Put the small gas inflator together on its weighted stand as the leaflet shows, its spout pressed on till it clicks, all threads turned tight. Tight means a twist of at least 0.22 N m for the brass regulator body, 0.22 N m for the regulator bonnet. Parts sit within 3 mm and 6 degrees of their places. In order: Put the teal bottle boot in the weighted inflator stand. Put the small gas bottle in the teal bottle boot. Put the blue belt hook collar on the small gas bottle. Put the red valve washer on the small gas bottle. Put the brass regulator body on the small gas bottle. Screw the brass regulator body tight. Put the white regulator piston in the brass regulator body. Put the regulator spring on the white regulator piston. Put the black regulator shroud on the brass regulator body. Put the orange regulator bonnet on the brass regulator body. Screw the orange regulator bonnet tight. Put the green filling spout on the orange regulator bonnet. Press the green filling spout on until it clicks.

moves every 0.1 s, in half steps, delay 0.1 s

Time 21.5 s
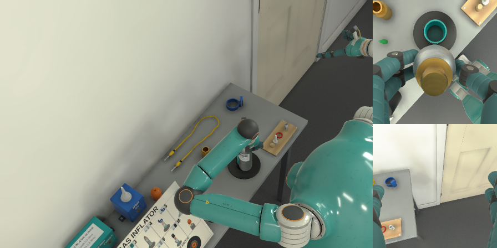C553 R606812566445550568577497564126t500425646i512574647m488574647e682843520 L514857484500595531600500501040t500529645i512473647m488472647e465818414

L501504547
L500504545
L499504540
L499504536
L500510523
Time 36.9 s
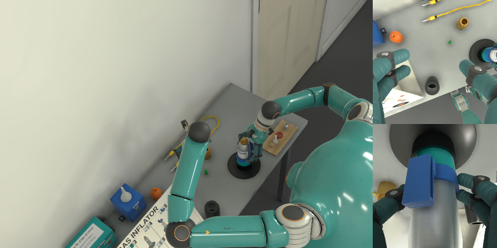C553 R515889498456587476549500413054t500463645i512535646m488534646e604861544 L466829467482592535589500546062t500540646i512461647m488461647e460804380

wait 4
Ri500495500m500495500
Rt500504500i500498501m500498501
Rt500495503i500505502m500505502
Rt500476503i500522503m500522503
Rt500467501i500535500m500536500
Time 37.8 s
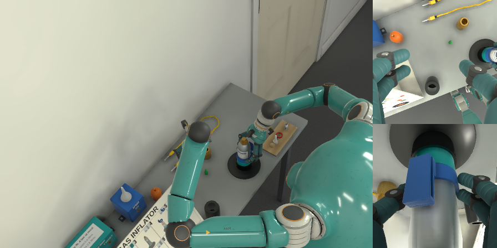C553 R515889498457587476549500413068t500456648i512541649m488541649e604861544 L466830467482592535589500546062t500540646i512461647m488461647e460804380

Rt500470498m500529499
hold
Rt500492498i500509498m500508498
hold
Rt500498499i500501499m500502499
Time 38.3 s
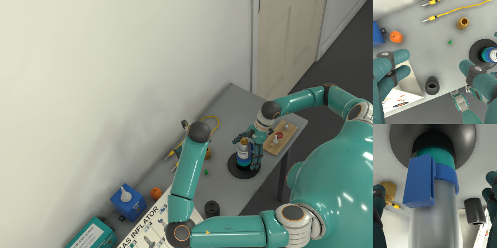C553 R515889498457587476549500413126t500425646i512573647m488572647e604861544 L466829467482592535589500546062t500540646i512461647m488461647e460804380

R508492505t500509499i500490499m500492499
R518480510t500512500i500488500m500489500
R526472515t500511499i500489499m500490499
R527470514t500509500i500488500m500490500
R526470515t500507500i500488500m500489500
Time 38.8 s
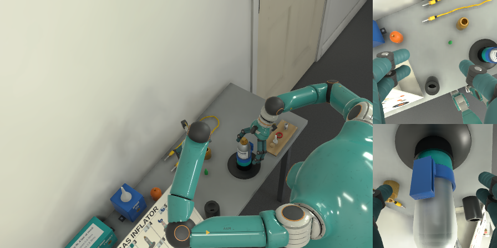C553 R520884500456587476549500413104t500438646i512558646m488560647e608857547 L466829467482592535589500546062t500540646i512461647m488461647e460804380

R526470515t500506500i500488500m500489500
R530472519502498496500t500506500i500488498m500489500
R536474525504494495500t500507499i500488493m500489496
R549480541513486490500t500508500i500487488m500489492
R566492561523476484500t500508500i500488487m500487486
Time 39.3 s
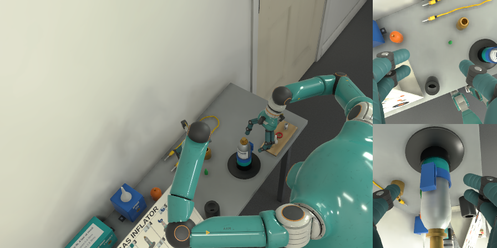C553 R529877507461589478553502415074t500449646i512538640m488541643e616850551 L466830467482592535589500546062t500540646i512461647m488461647e460804380

R575508571527468476500t500509496i500491490m500488487
R579526574529464470500t500509492i500497495m500496493
R571546569528462469500t500509489i500498498m500497496
R561564561524462471500t500512487m500498499
R548566548519468474500t500508497i500497500m500499499
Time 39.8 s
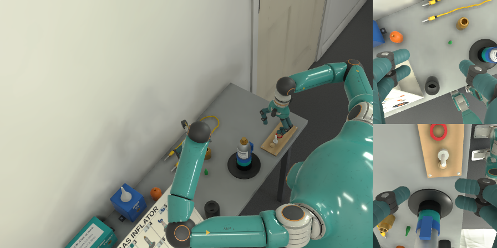C553 R548884524487599492577505436051t500462637i512530630m488531631e625839554 L466830467482592535589500546062t500540646i512461647m488461647e460804380

R538554535515476479500t500498501i500499500m500499500
R522534520509486488500t500499498
R508514509504494495500t500502495i500501500
Rt500504495
Rt500501500i500499500m500498500
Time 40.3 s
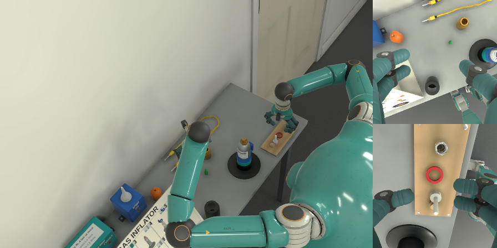C553 R555894531500600500586500449043t500469629i512529630m488529631e627840554 L466829467482592535589500546062t500540646i512461647m488461647e460804380

R499500498t500498501i500501500m500499500
R499510498t500501500
R497526499i500501500
R497540499500502500500
R497544499
R498540501
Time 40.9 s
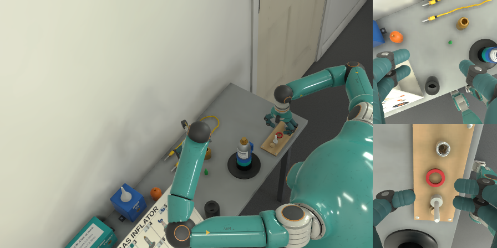C553 R555900531500600500586500449042t500469630i512529630m488528631e626843553 L466830467482592535589500546062t500540646i512461647m488461647e460804380

R500536500
R500524500
hold
hold
hold
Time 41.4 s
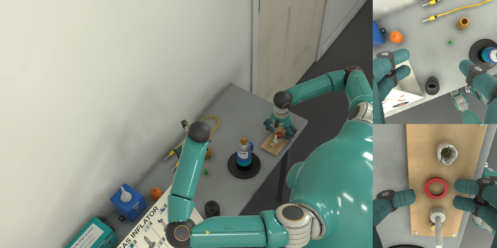C553 R555907531500600500586500449042t500469630i512529630m488528631e627846552 L466829467482592535589500546062t500540646i512461647m488461647e460804380

R500504500
R500508500
R500512500
R500512500
R500512500
R500512500
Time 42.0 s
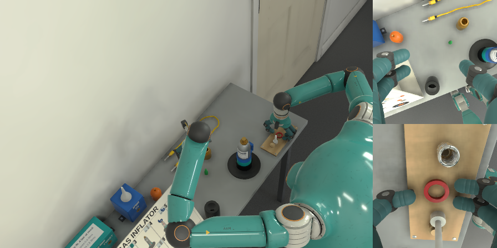C553 R555909531500600500586500449042t500469630i512529630m488528631e627847551 L466830467482592535589500546062t500540646i512461647m488461647e460804380

R500500500m500501500
hold
hold
hold
hold
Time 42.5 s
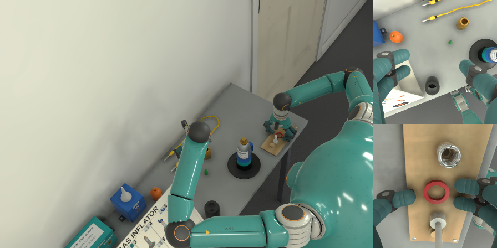C553 R554909531500600500586500449043t500470630i512529630m488529630e627847551 L466830467482592535589500546062t500540646i512461647m488461647e460804380

hold
Rt500501500m500499500
Rt500506500i500495500m500495500
hold
Rm500495500
Ri500495501m500495501
Rt500502500
Rt500502500i500495500m500495500
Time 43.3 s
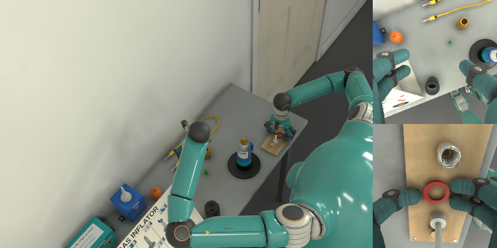C553 R554909531500600500586500449031t500475630i512524630m488523630e627847551 L466829467482592535589500546062t500540646i512461647m488461647e460804380

Rt500503500i500495500m500495500
Rt500503500i500495500m500495500
Rt500504500i500495500m500495500
Rt500499500i500499500m500499500
R500502500t500501499i500498499m500499499
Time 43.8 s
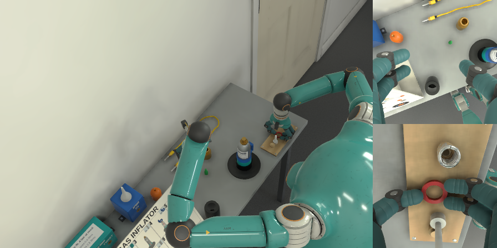C553 R554909531500600500586500449023t500477630i512518631m488517631e627847551 L466830467482592535589500546062t500540646i512461647m488461647e460804380

Rt500503498i500497498m500498498
Ri500498498
Rt500504499i500496499m500497499
R500502500t500504499
Ri500496499
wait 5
R500494500
R502484499
R500478500
R500478500
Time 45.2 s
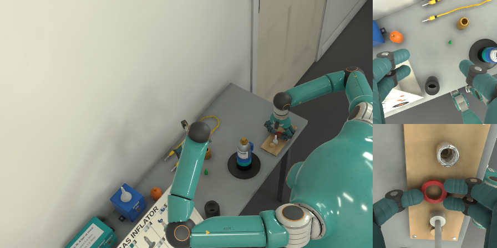C553 R555907531500600500586500448022t500478630i512518631m488517631e627846552 L466830467482592535589500546062t500540646i512461647m488461647e460804380

R500478500
R500476500501498502500
R500478500
R499478498501498502500
R499470498502496503500
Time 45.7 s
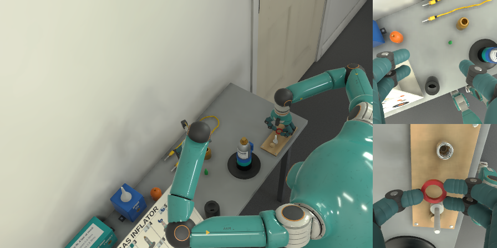C553 R555901531499600500586501449022t500478630i512518631m488517631e627843553 L466829467482592535589500546062t500540646i512461647m488461647e460804380

R499458498505494504500
R499436498507492507500
R498410497509488511500
R499392494512486512500
R499382494515484512500
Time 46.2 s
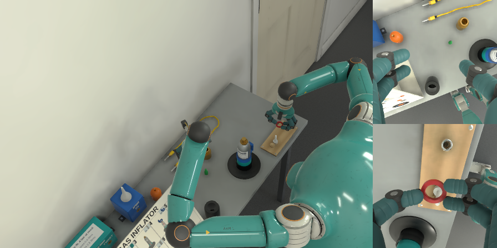C553 R554887531493600505589509455022t500478630i512518631m488517631e628836555 L466830467482592535589500546062t500540646i512461647m488461647e460804380

R496382493515482512500
R490384487513482513500e485438509
R472396473510480513500e461438510
R454412456509478511500e430444508
R432448436503480508500e402460504
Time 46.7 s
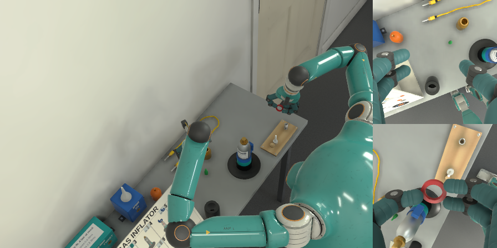C553 R549853526477596516593526475022t500478630i512518631m488517631e619816558 L466829467482592535589500546062t500540646i512461647m488461647e460804380

R415480423498482504500e381474498
R410504419492482495500e371480486
R410516419490482487500e368492473
R414530422490482476500e370490461
R421538429489484467500e378494451
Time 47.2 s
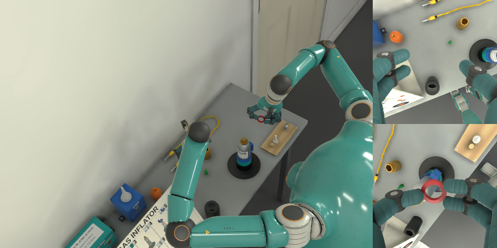C553 R529850507477597509597523489022t500478630i512518631m488517631e591812555 L466830467482592535589500546062t500540646i512461647m488461647e460804380

R435534444488488470500e401504451
R454528460491490477500e434504461
R476514480495494489500e469496479
hold
hold
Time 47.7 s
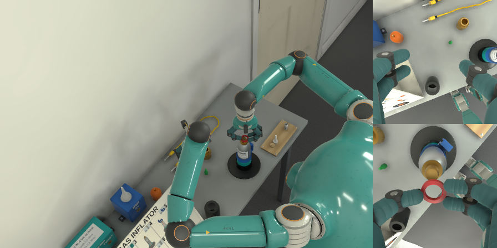C553 R514857494501600501600499499022t500478630i512518631m488517631e568811545 L466829467482592535589500546062t500540646i512461647m488461647e460804380

hold
R500504512501500509500
R499510522502500515500
R500516519503500512500
R500518507
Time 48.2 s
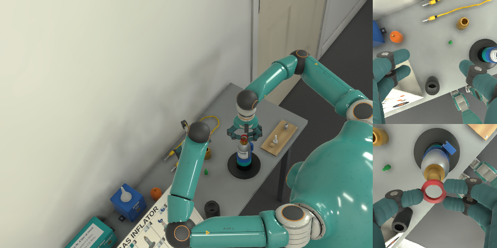C553 R514859496495600501600505499022t500478630i512518631m488517631e571812547 L466830467482592535589500546062t500540646i512461647m488461647e460804380

R500514500
hold
hold
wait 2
R499500503
R499504503
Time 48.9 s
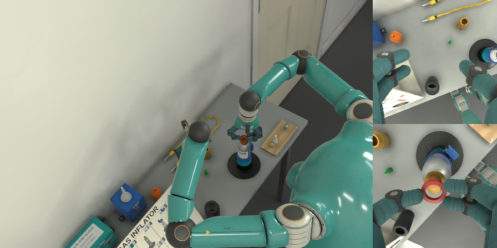C553 R514861497493600502600507499022t500478630i512518631m488517631e573813547 L466830467482592535589500546062t500540646i512461647m488461647e460804380

R501508502
R500512500
R500512500
R500512500
R500510500
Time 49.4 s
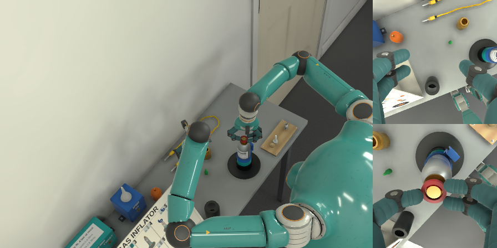C553 R514863497493600502600507499022t500478630i512518631m488517631e573815548 L466830467482592535589500546062t500540646i512461647m488461647e460804380

R500512500
R500512500
R500512500
R500508500
R500504500
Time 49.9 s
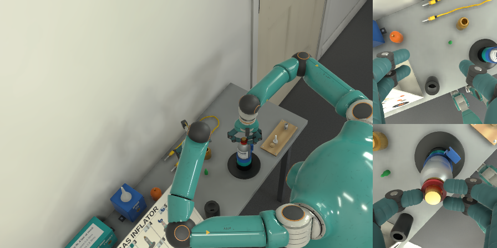C553 R514867497492600502600508499022t500478630i512518631m488517631e573816548 L466829467482592535589500546062t500540646i512461647m488461647e460804380

R500500500
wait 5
Rt500502500i500498500m500500502
Rt500493508i500508509m500509509
Rt500474516i500530517m500532517
Rt500455516i500550516m500551516
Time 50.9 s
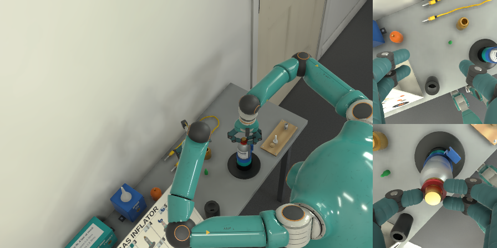C553 R514866497492600502600508499027t500475635i512519634m488518634e573815547 L466829467482592535589500546062t500540646i512461647m488461647e460804380

Rt500459508i500551510m500551510
Rt500473500m500537501
Rt500487497i500514497m500515497
hold
Rt500497499
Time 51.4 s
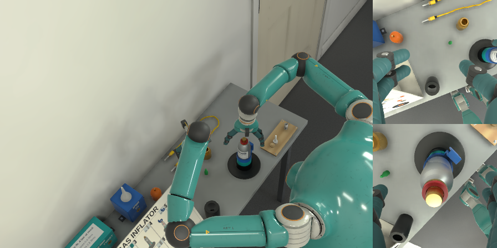C553 R514867497493600502600507499126t500428646i512572647m488572647e573816548 L466830467482592535589500546062t500540646i512461647m488461647e460804380

hold
hold
Ri500501500
R500492500t500508500i500493500m500493500 L501510506501492497500t500504500i500496500m500496500
R500474500t500512500i500488500m500488500 L504530518505478492500
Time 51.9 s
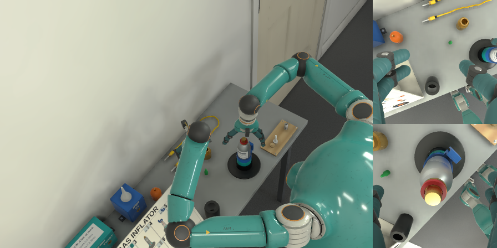C553 R514866497493600502600507499126t500425645i512574647m488574647e573816548 L466830467482592535589500546062t500540646i512461647m488460647e460805381

R502466503497504502500t500512500m500489500 L507554534509460488500m500497500
R507470507488508507500t500509499i500490499m500489499 L508572547511446484500
R511484514474514516500t500507500i500489500m500489500 L510584555515438482500
R516504523460524522500t500506500i500489500m500489500 L511586556516434481500
R522522529448530525500t500506500i500489500m500490500 L511586556512434478500
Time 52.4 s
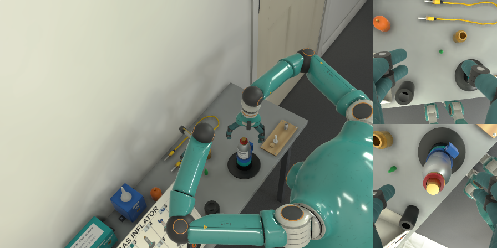C553 R515860499486599493599513492099t500441645i512557647m488556647e580815551 L468845476480591535564485576069t500544646i512457647m488457647e459813388

R523530530440530525500t500507500i500496500m500495500 L512584558511434477500
R523534530437528523500t500507500i500496500m500496500 L512582561506434475500
R523538530434528519500t500499500i500499500m500499500 L512580561499434472500
R523538530433526518500t500500501i500495500m500495500 L511574564494434471500
R522538529432522516500t500503500i500498500m500499500 L511570564487436471500
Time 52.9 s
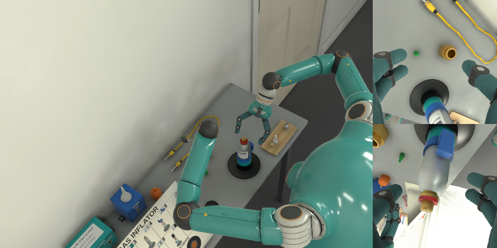C553 R521867505459577451588519456082t500449646i512548647m488547647e616830557 L471867492481594529503471596069t500544646i512457647m488457647e463827406

R519534526440518513500t500502500i500499500 L510564562483440473500
R513528520451512509500t500505500i500497500m500497500 L510562562480440475500
R508518514468506506500t500502500i500501500m500501500 L509554556480448479500
R505510504485502502500t500503500i500499500m500498500 L506542543484460486500
R502502499i500502500m500501500 L504528526489472490500
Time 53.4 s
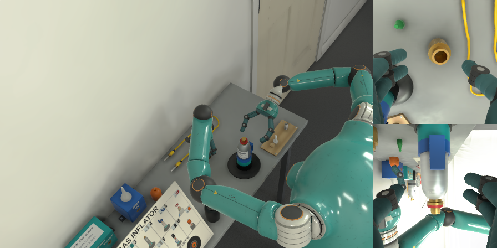C553 R525875512443541429578501438076t500452646i512545647m488545647e633847550 L474886510498600504443495582069t500544646i512457647m488457647e480833435

Rm500501500 L502512511
Ri500501500
L497500499501500502500
hold
R493506493t500504500i500495500m500495500 L498510501t500495500i500505500m500505500
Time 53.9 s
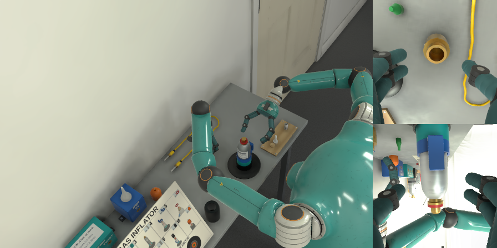C553 R525875511443540428578500438075t500453646i512546647m488545647e633847550 L474888512500600501436499577069t500544646i512457647m488457647e482833438

R482516478 L498528501
R472524466i500495500 L497542499t500495500
R466524460500502500500t500504500i500495500m500495500 L496550500t500495500i500505500m500505500
R466524460t500504500i500495500m500495500 L497548502501498502500t500495500i500505500m500505500
R472522466t500504500i500495500m500495500 L499540503t500495500i500505500m500505500
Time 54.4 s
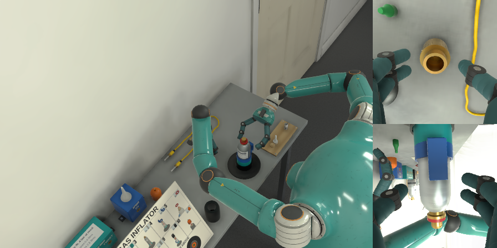C553 R519879505443541429578500438066t500457646i512540647m488540647e628851550 L474896512500600501436500577059t500538646i512462647m488462647e484836439

R480516475t500505500i500495500m500495500 L498528501t500495500i500505500m500505500
R490508487t500505500i500495500m500495500 Lt500495500i500506500m500505500
Rt500505500i500495500m500495500 Lt500495500i500506500m500506500
R500500500t500506500i500495500m500495500 L500500500t500494500i500506500m500506500
Rt500506500i500495500m500495500 Lt500494500i500506500m500506500
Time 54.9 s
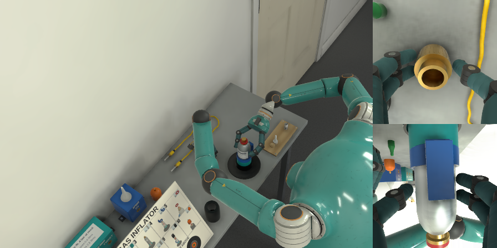C553 R515882499443541429578500437051t500465646i512533647m488532647e623854549 L473903513499600501435499576042t500530646i512471647m488471647e485838439

Rt500506500i500494500m500495500 Lt500494500i500506500m500502500
Rt500503500i500500499m500498500 Lt500495499i500504499m500504499
Rt500512497i500491498m500491498 Lt500483494i500513496m500514496
Rt500524492i500482495m500482495 Lt500473488i500521492m500522492
Rt500533486i500474492m500474491 Lt500477491i500518494m500519494
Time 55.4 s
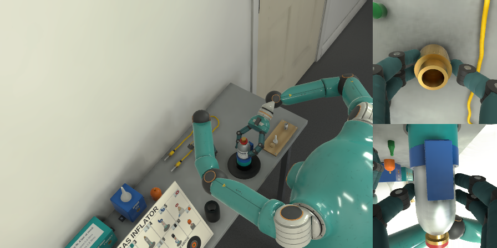C553 R515882499443541429578500437043t500470646i512530647m488530647e623854549 L473903513499600501435499576034t500526646i512475647m488473647e485838439

Lt500477491m500519494
Rt500532486i500473491m500473491
hold
Rt500531487
hold
L500490500
L500472500
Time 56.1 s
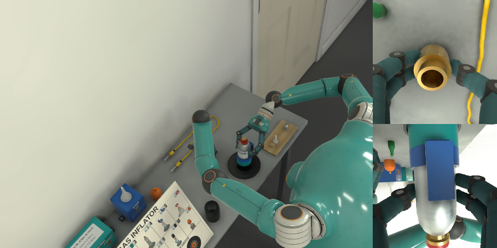C553 R515882499443541429578500437041t500471645i512530646m488529647e623854549 L473903513499600501435499576033t500525645i512476646m488474646e485838439

L503454501500496500500t500476491i500519494m500520494
L509446499500488500500t500473489i500521493m500523493
L514440496500476500500t500470487i500524492m500525492
L523430495500464500500t500469486i500525491m500526491
L531416493500452500500
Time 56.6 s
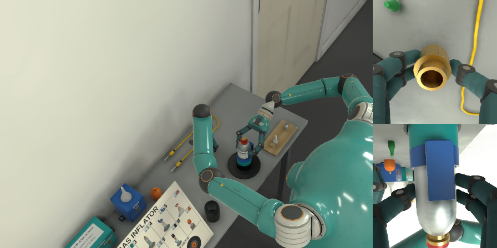C553 R515882499443541429578500437041t500471645i512530646m488529647e623854549 L476890512499600501426499567033t500524645i512476647m488474647e482833437

L538402493500442500500
L540394492500436500500e489450502
L541392491500434500500e487424501
L546396490500432500500e487406498
L554402488502428499500e494402499
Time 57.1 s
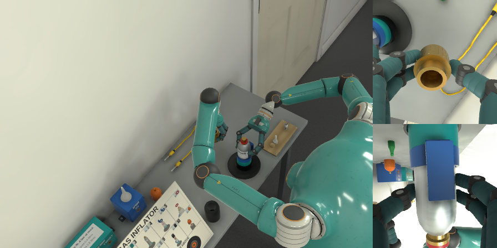C553 R515882499443541429578500437041t500471645i512530646m488529647e623854549 L486863510499600501401498517032t500524645i512476647m488474647e478816437

L566422485501430497500e502422499
L579448484501432497500e507442503
L581478483499440498500e508460505
L570488485500454500500e509474506
L549494491500470500500e506490506
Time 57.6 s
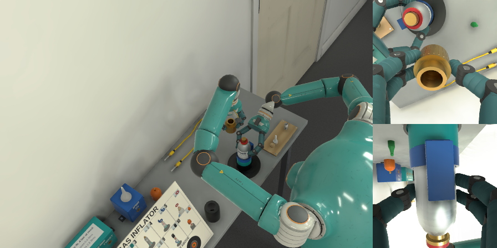C553 R515882499443541429578500437041t500471645i512530646m488529647e623854549 L504849506499600501407500462032t500524645i512476647m488474647e479803437

L521498496499486498500e502500503
L504500500
hold
hold
L508500483
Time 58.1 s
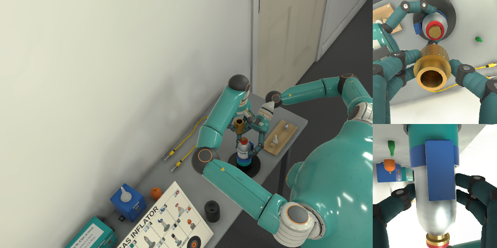C553 R515882499443541429578500437041t500471645i512530646m488529647e623854549 L510849505500600501413500450032t500524645i512476647m488474647e480802438

L516504469502500499500
L517506466
L514508473
L508514483
L505518492
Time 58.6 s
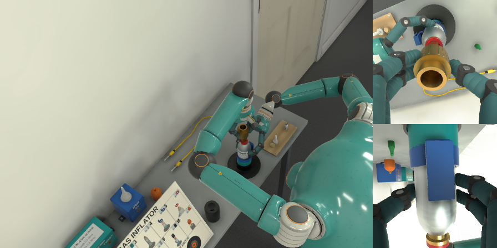C553 R515882499443541429578500437041t500471645i512530646m488529647e623854549 L514851498500600501413501450032t500524645i512476647m488474647e476804434

R500500500
L500502500
hold
hold
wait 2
L502500499
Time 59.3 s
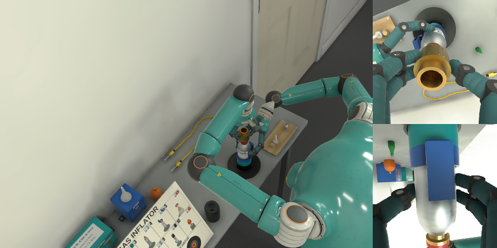C553 R515882499443541429578500437041t500471645i512530646m488529647e623854549 L514853497500600501413501450032t500524645i512476647m488474647e476805434

L502504499
L500508500
L500510500
L500510500
L500508500
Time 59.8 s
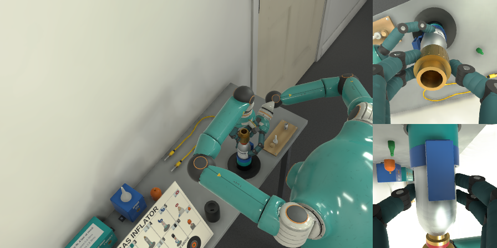C553 R515882499443541429578500437041t500471645i512530646m488529647e623854549 L514856497500600501413501450032t500524645i512476647m488474647e476806434

hold
hold
L498502501500544500500t500472488i500523492m500524492
L498502501500588500500t500476490i500520493m500521493
L498502501499604503500t500478492i500518494m500519494
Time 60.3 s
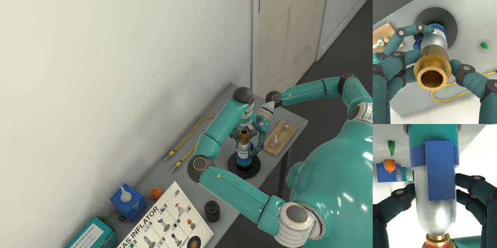C553 R515882499443541429578500437041t500471645i512530646m488529647e623854549 L514856497501600502402502480033t500525645i512476646m488474647e475807434

L499502503499606503500t500480493i500516495m500517495
L502502503499608503500t500482493i500515495
L501502502499606503500t500482494i500514496m500516496
L501502502498608501500t500483494i500513496m500515496
L501502502500608500500m500514496
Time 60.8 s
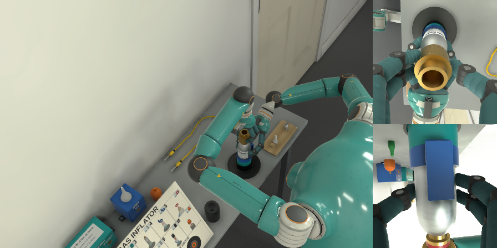C553 R515882499443541429578500437041t500471645i512530646m488529647e623854549 L514856498501600501429500571033t500525645i512476646m488474646e476808435

L503502501501608502500t500483494i500512496
L503502501501608502500t500484495i500512497
L506502501501608502500
L504502500500608500500
L504502500500608500500i500511497m500513497
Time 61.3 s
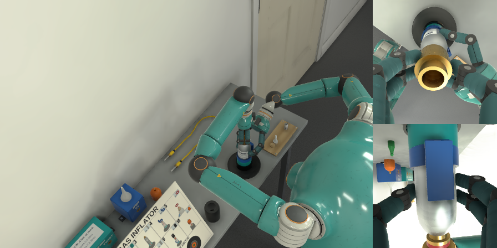C553 R515882499443541429578500437041t500472645i512530646m488529647e623854549 L514856498501600501522499598034t500526645i512476646m488474646e476809435

L503502498500608500500
L503502498500608500500
L503502498500608500500
L503502498502606499500
L502502496502608499500
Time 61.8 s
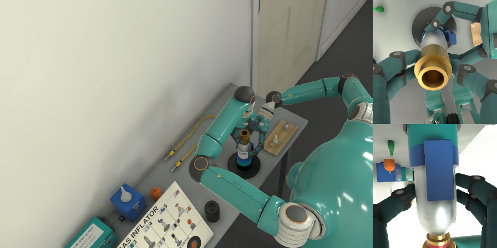C553 R515882499443541429578500437041t500472645i512530646m488529647e623854549 L515856498501600501594499534034t500526645i512476646m488474646e476810435

L500502496500608500500
L501502497500606500500
L501502497500608500500
L500502496500608500500
L498502497498608501500
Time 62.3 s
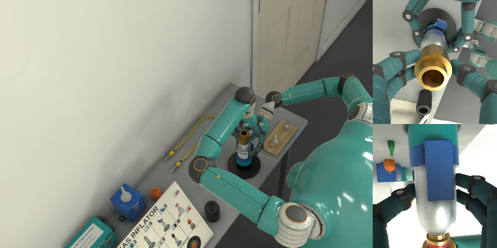C553 R515882499443541429578500437041t500472645i512530646m488529647e623854549 L515856497500600502580501439034t500526645i512476646m488474646e476810435

L498502497498606501500
L499502498499608498500
L496502498499608498500
Rt500530488m500472490 L496502498498608501500
L497502499498600501500
